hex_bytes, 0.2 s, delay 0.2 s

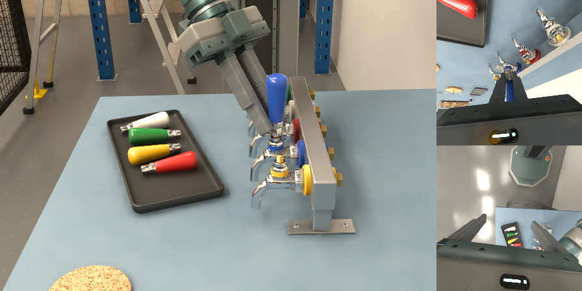R -165 111 1109, 0 100 0, 99 0 -11, 128. L 62 359 713, 44 77 -47, 73 -1 68, 18. Camera 471, -2 48 87, 100 4 0

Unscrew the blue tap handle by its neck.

8018018008008007FF00080780080A854803855F05
